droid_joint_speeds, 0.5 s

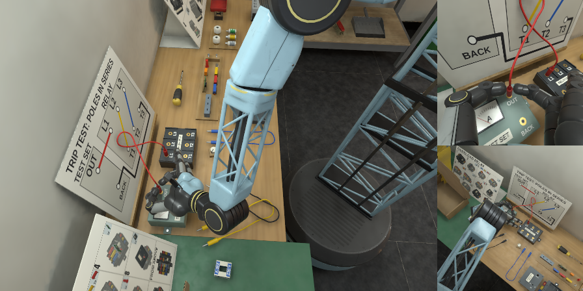R joints 38 95 26 75 48 -69 62, 726 -452 99, 17 -83 -52, -98 -20 -1, 11, tips 0 -19 158, 30 116 164, 0 16 160, -30 114 166. Torso joints 926. Camera 845 -87 872, -38 -37 -85, -70 71 1

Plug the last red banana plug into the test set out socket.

[0.00, 0.00, 0.00, 0.00, 0.00, 0.00, 0.00, 0.96, 0.000, 0.003, -0.001, 0.000, 0.007, -0.007, 0.000, -0.004, -0.001, 0.000, 0.014, -0.012, 0.000]
